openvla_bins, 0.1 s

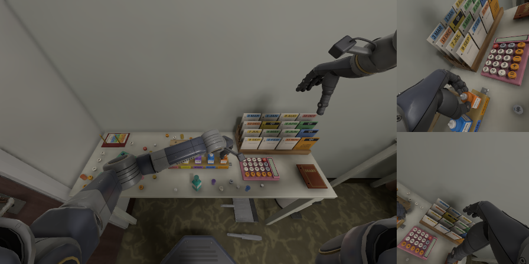R 342 -103 441, 0 67 74, 0 -74 67, 96, tips 15 -12 123, 21 106 124, 4 106 125, -13 107 122, -28 104 102. L 127 109 701, 0 67 75, -59 60 -54, 20, tips 16 -28 124, 24 -64 125, 7 -63 126, -10 -41 61, -21 -40 55. Base. Head 0 48. Camera 694, 0 -67 -74

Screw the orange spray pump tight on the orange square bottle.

128 128 128 128 128 128 255 128 128 128 128 128 128 128 128 128 128 128 128 128 128 128 128 128 128 126 149 153 14 128 128 128 128 128 128 128 128 128 128 128 128 128 128 128 128 128 128 128 128
